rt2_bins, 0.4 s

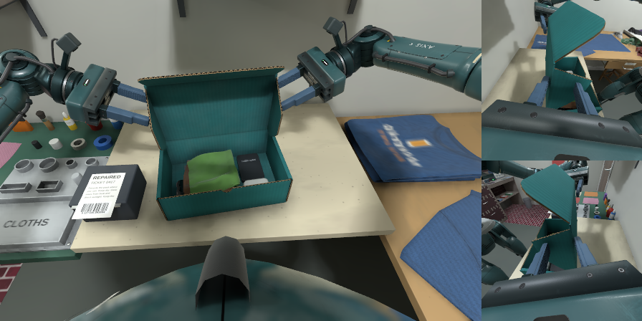R 545 -112 217, -25 90 -36, 93 33 16, 48. L 511 164 216, -4 -93 -38, -98 10 -14, 49. Base. Head -3 48. Camera 108 -4 498, 67 -4 -74, -5 -100 0

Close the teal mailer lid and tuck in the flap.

0 126 128 127 128 125 128 144 126 127 127 128 124 128 143 128 128 128 128 128
